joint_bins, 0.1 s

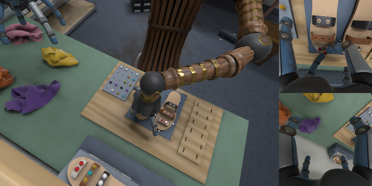R joints 93 92 -68 109 95 -95 -43, 555 -607 350, 28 1 -96, 47 87 14, 195, tips 0 -110 179, 109 0 179, 0 109 179, -109 0 179. L joints 3 82 -88 70 82 -89 6, 733 -137 86, -1 0 -100, -50 87 0, 11, tips 0 15 162, 130 0 170, 0 -16 162, -129 0 170. Torso joints 265. Camera 945 -174 743, -42 0 -91, -13 99 6

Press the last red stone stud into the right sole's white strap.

128 128 128 128 128 128 128 255 128 128 128 128 128 128 128 128 128 128 128 128 128 127 128 128 127 128 128 0 128 128 128 128 128 128 128 128 128 128 128 128 128
